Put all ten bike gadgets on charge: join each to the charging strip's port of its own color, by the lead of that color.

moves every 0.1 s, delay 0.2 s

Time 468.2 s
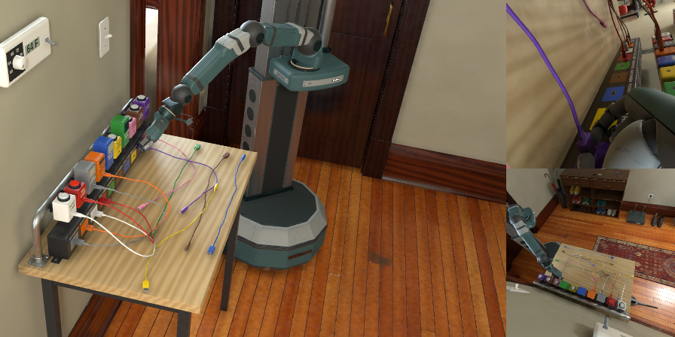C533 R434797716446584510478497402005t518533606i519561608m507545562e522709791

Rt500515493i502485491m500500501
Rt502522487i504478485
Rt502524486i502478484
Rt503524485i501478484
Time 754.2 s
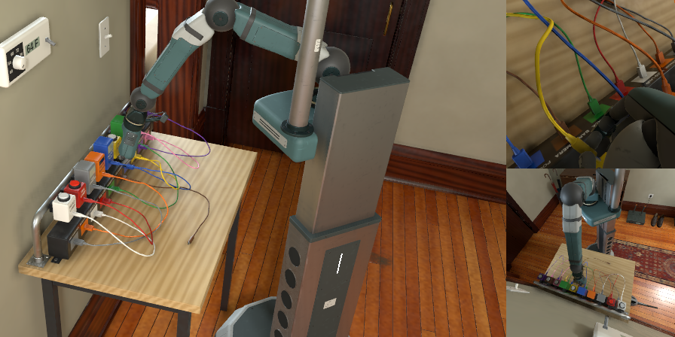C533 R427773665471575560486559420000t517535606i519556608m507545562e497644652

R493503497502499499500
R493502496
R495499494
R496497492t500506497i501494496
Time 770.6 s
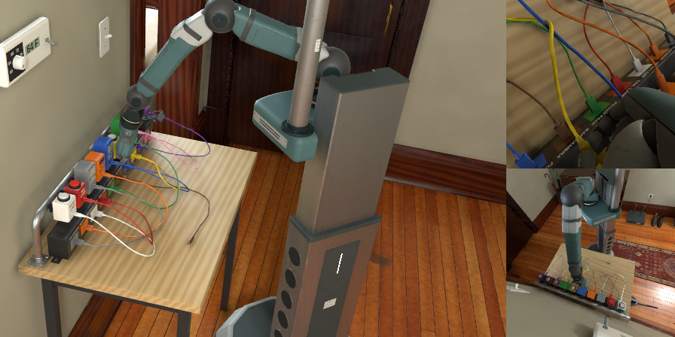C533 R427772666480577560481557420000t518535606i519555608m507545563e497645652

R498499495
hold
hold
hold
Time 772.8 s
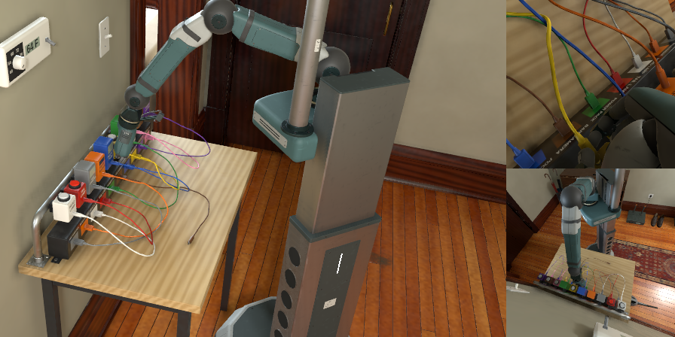C533 R425773666480577560481557420000t520537606i519556608m507545563e496646653

hold
R498499494
R496499495
R493498495
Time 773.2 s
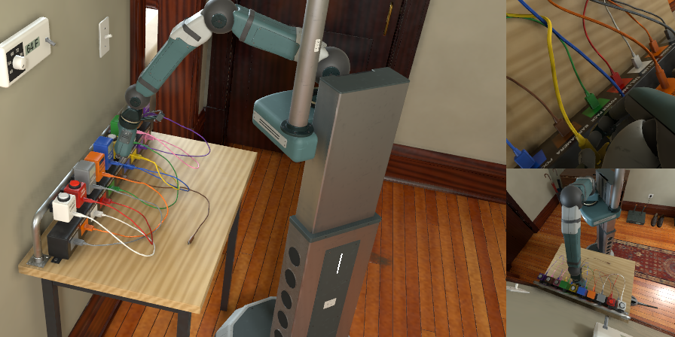C533 R425773666480577560481557420000t519537606i519556609m507545563e496646653

R490498496
R489498496
R489498496501501501500
R489498496
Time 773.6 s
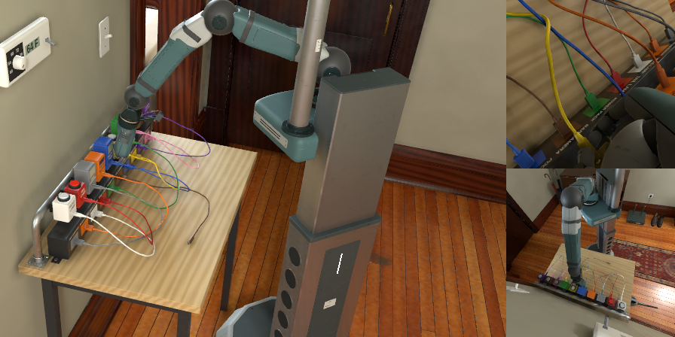C533 R425773667480577560481557420000t521537606i519556608m507545563e496647653

hold
hold
R493498496
R496498495
R499498494
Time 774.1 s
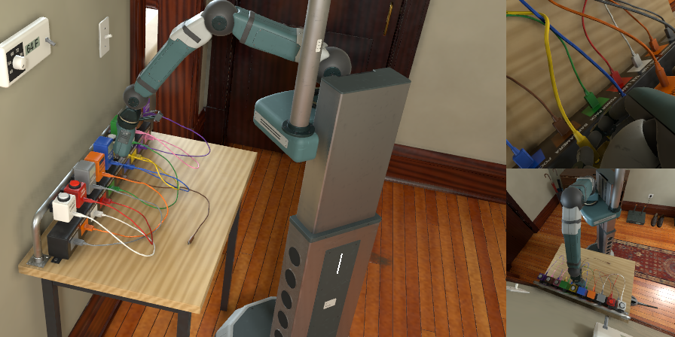C533 R424773667480577560481557420000t522537605i519556608m507545563e496648653

R502498494
R502498494
hold
hold
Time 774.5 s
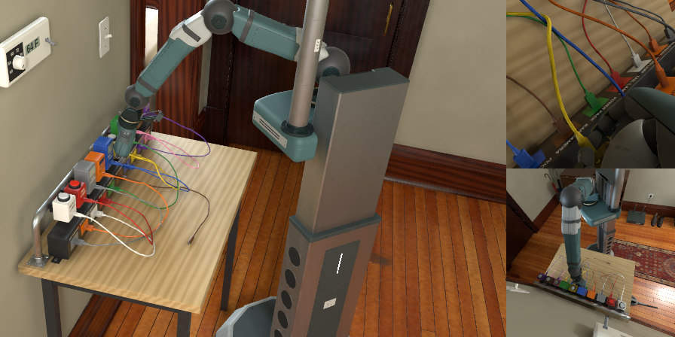C533 R425773667480577560480557420000t520538606i519556609m507545563e496646653

R500497494
R499497495
R497497495
R495497496
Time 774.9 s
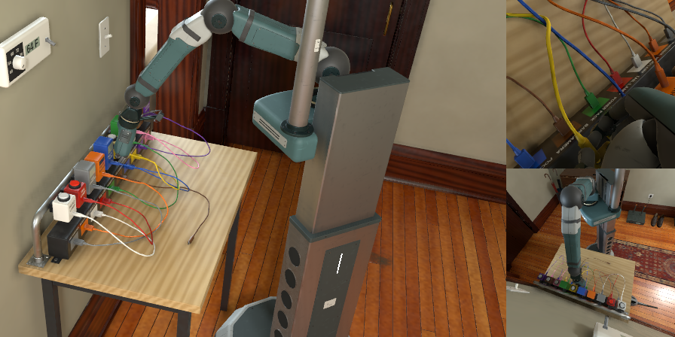C533 R425773667480577560480557420000t520538606i519556609m507545563e496646653

R492497496
R490497496
R490496496
R489496496
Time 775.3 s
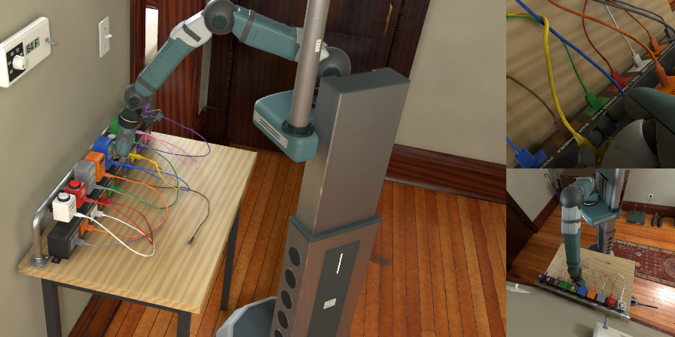C533 R425773667481577560481557420000t520538605i519556609m507545563e496647653

hold
hold
R493497496
R496497495
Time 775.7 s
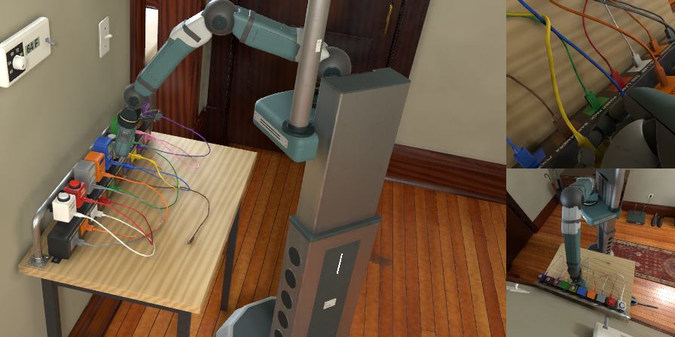C533 R425772667480577560481557420000t520538605i519556609m506545562e496647653

R500497494
R502497494
R502497494
hold
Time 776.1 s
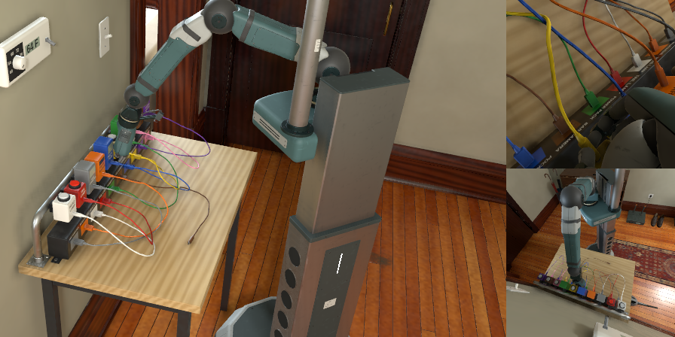C533 R425772667479577560481557420000t519538605i519556609m507545563e496646653

hold
R499498494
R496498494
R493498495
R490498496
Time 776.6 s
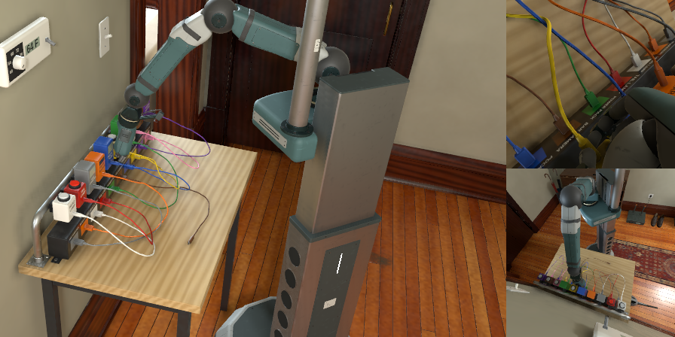C533 R425772667480577560480557420000t519538605i519556609m507545563e496646653

R488498497
R487497497
hold
R487497497501502501500
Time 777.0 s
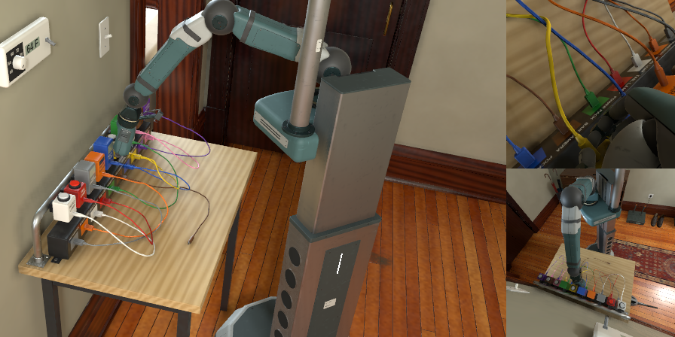C533 R425772667480577560481557420000t519538605i519556609m506545562e496647653

hold
hold
R491497496
R495497495501502501500
R499497494
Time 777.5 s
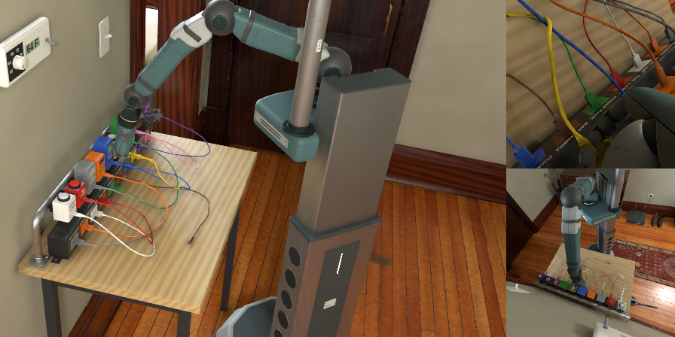C533 R425772667480577560482557420000t519538605i519556609m506545562e496647653

R502497494
R503498494
hold
hold
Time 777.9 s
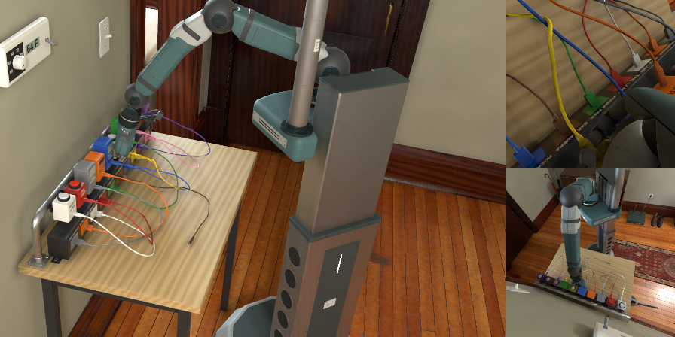C533 R425772667479577560481557420000t519538606i519556609m507545563e496646653

R500498494
R497498494
R494498495
R491498495
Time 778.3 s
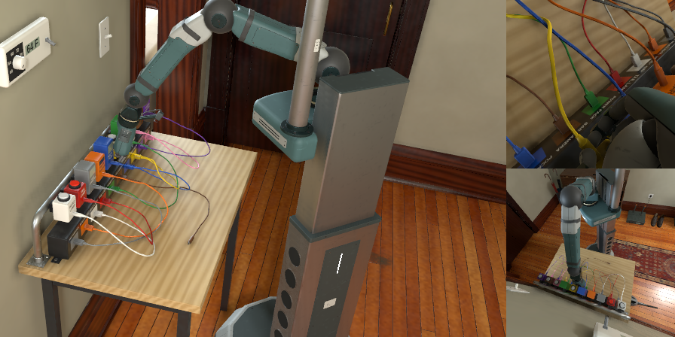C533 R425772667480577560480557420000t518538606i519556609m507545563e496646653

R488498496
R486498497
R484498498
R483498498
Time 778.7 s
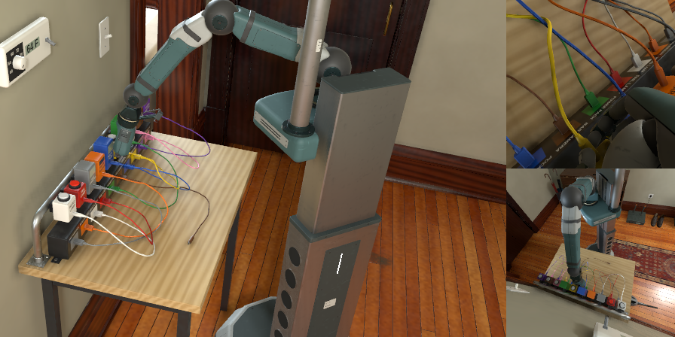C533 R425772667480577560481557420000t519538606i519556609m506545562e496647653

hold
hold
hold
R486497498
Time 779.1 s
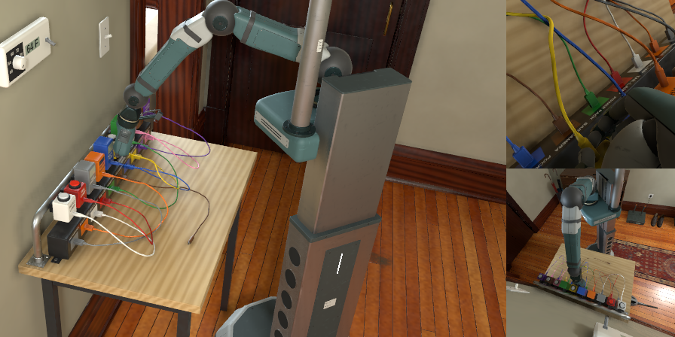C533 R424772667479577560482558420000t520538606i519556609m506545561e496648653

R489497497
R493497496
R497497495
R500497495
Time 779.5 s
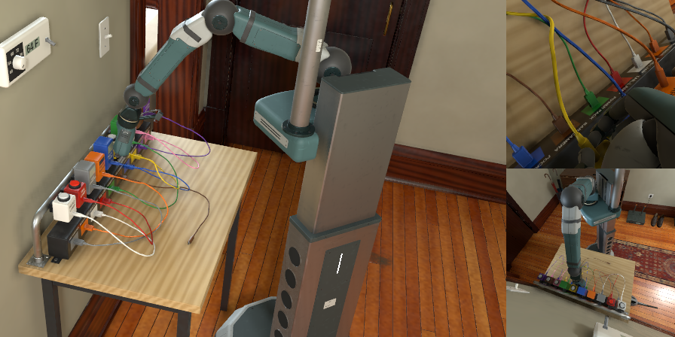C533 R424772667479577560482558420000t520538606i519556609m506545561e496647653

R502498494
R503498494
hold
hold
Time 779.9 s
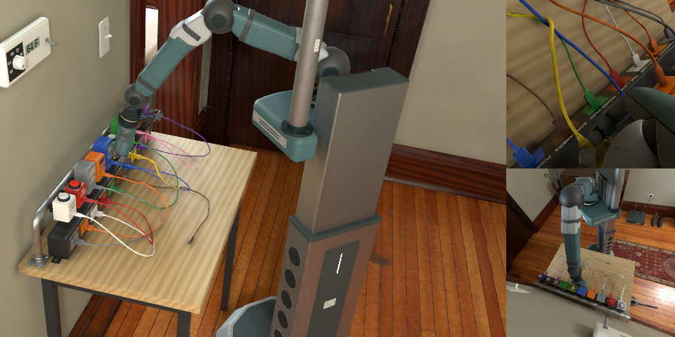C533 R425772667479577560481557420000t519538606i519556609m507545563e496646653

hold
R499499494
R497499495
R493499496
R490499496
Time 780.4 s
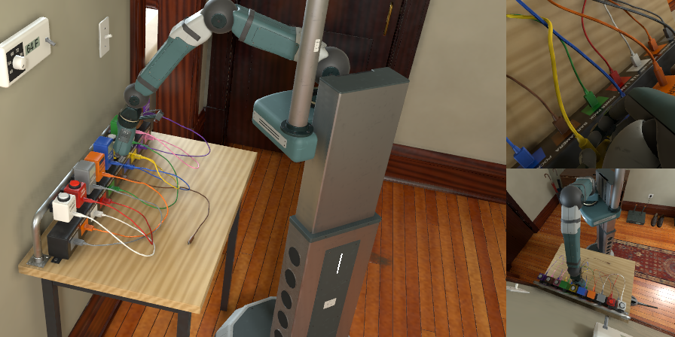C533 R425772667480577560480557420000t518538606i519556609m507545563e496646653

R486499497
R483498498
R481498499
R480498500
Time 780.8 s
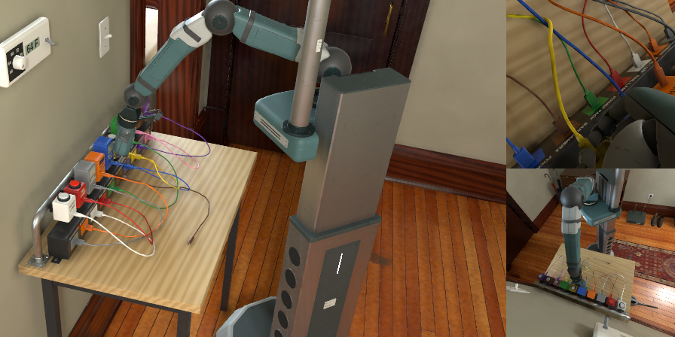C533 R424772667480577560481557420000t519538606i519556609m506545562e496647653

R480498500
R497503495501501499500
R497503495501501499500
hold
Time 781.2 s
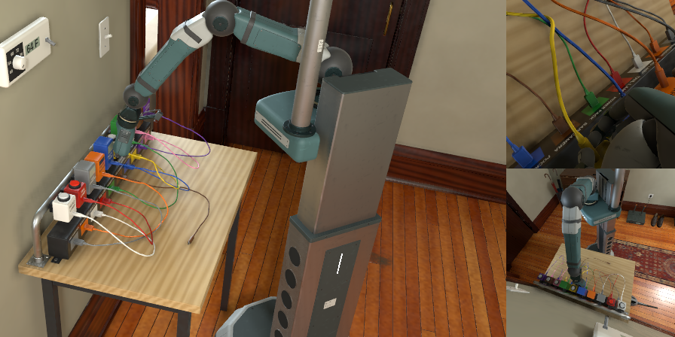C533 R424772667479577560483558420000t520537606i519556609m506545561e496648653

hold
R497502496
Rt501515491i503485490
Rt500503499i500497499
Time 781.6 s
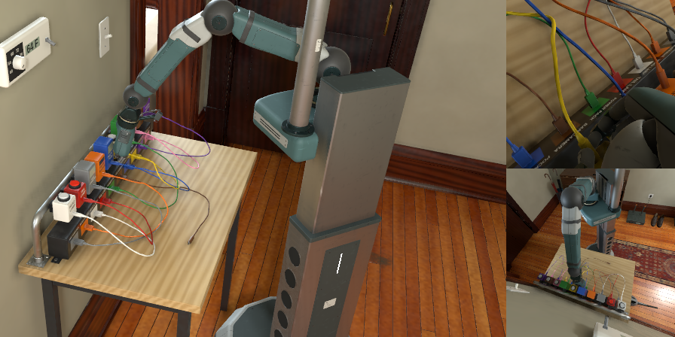C533 R424773667479577560483558420000t520537606i519555609m507545562e496647653

Rt500498500i500501500m500500501
Rt500497500i500504500m500500499
Rt499494500i499509499m500499502
Rt498492501i499509499m500497505
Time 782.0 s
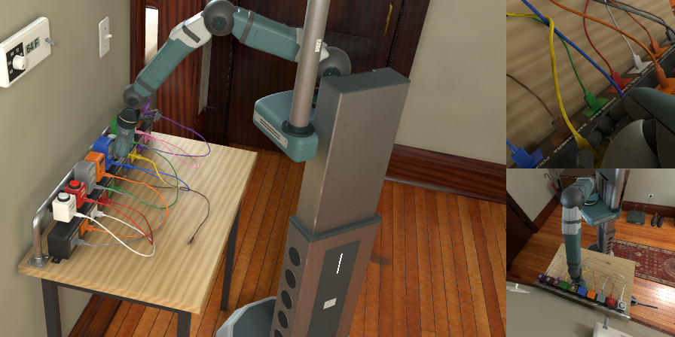C533 R424773666479577560483558420001t520534606i519557609m507545562e496647652

Rt497493500i499505499m500500508
Rt499500500m500500509
Ri500501500m500502512
Rt500503500m500502511
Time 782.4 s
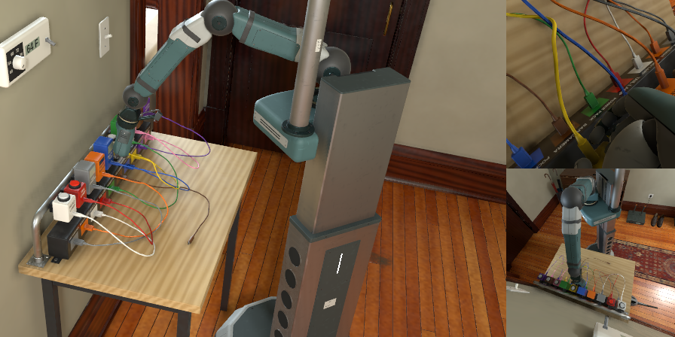C533 R424773666479577560483558420012t518526606i518564608m506543566e496647652

Ri500499500m499503510
R496501496i500499500m499503508
R497501496m500504507
R498500497m500504507
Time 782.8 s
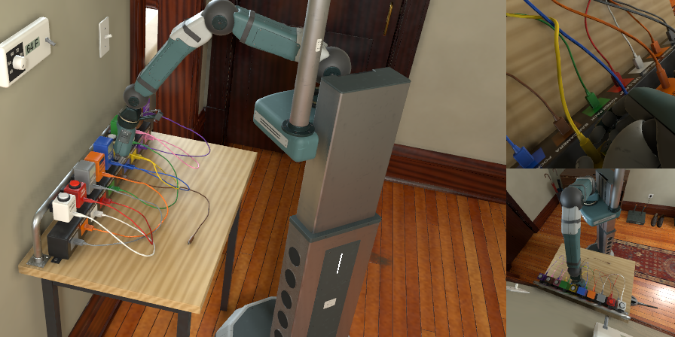C533 R424773667479577560483558420009t518529606i518565608m506541575e496647653

R499500497
R499500496
R499500495m500503502
Rm501503501
